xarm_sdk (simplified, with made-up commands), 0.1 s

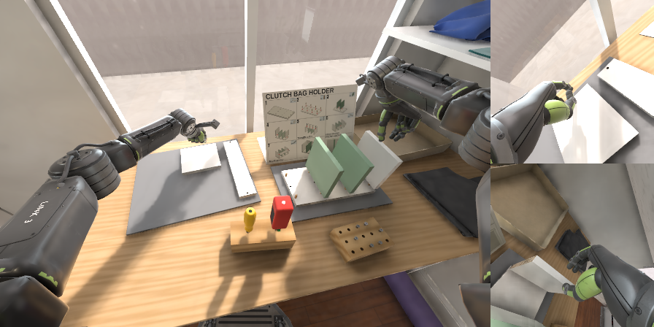R 579 -477 222, -28 -4 -96, 17 -99 0, 30, tips 15 24 125, 23 69 125, 6 69 126, -10 40 66, -22 39 60. L 698 194 67, -4 0 -100, -100 -7 4, 0, tips 32 -78 94, 29 -110 121, 5 -40 64, -10 -37 59, -22 -37 55. Base. Head 0 47. Camera 105 -1 606, 68 0 -74, 0 -100 0
right.set_servo_cartesian([579.4, -476.8, 221.8, -179.8, 16.2, 9.7])
right.set_gripper_position(267)
right.move_thumb(14.9, 24.2, 124.6)
right.move_index(23.4, 69.2, 125.5)
right.move_middle(6.1, 69.5, 125.9)
right.move_ring(-9.7, 40.2, 65.9)
right.move_little(-21.5, 39.0, 59.6)
left.set_servo_cartesian([697.8, 194.0, 67.4, 177.5, 0.1, -86.0])
left.set_gripper_position(0)
left.move_thumb(32.3, -78.1, 94.2)
left.move_index(28.7, -110.0, 121.3)
left.move_middle(5.5, -40.1, 63.9)
left.move_ring(-9.9, -37.4, 59.0)
left.move_little(-21.8, -37.5, 54.7)
base.move(0.0, 0.0, 0.0)
head.move(0.1, 47.2)

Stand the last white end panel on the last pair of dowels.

right.set_servo_cartesian([579.1, -476.6, 222.1, -179.8, 16.2, 9.7])
right.set_gripper_position(265)
right.move_thumb(14.6, 23.8, 124.6)
right.move_index(23.4, 69.1, 125.5)
right.move_middle(6.0, 69.4, 125.9)
right.move_little(-21.2, 39.1, 59.1)
left.set_servo_cartesian([708.9, 198.2, 64.0, 177.9, 0.1, -83.5])
left.move_thumb(32.2, -78.2, 94.1)
left.move_index(28.6, -109.9, 121.4)
left.move_middle(5.5, -39.9, 63.7)
left.move_ring(-9.9, -37.5, 59.0)
left.move_little(-21.7, -37.5, 54.7)
base.move(-0.1, 0.0, 0.0)
head.move(-0.1, 47.1)
